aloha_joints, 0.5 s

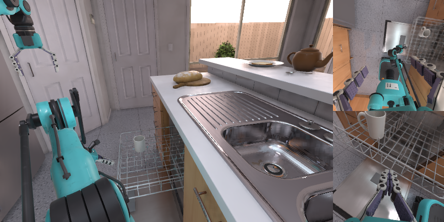R joints -25 78 149 -45 93 93, 653 -90 573, 25 -66 -71, -94 -35 0, 0. L joints -5 41 63 0 90 25, 656 123 1118, 0 -1 -100, 34 -94 0, 116. Torso joints 14. Camera -169 -276 1240, 90 -18 -40, -21 -98 -3
[-0.087, 0.720, 1.095, 0.005, 1.569, 0.437, 1.00, -0.431, 1.354, 2.602, -0.780, 1.619, 1.630, 0.00, 0.014]

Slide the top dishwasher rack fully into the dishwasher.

[-0.087, 0.721, 1.094, 0.005, 1.569, 0.437, 1.00, -0.397, 1.342, 2.631, -0.781, 1.595, 1.605, 0.00, 0.014]
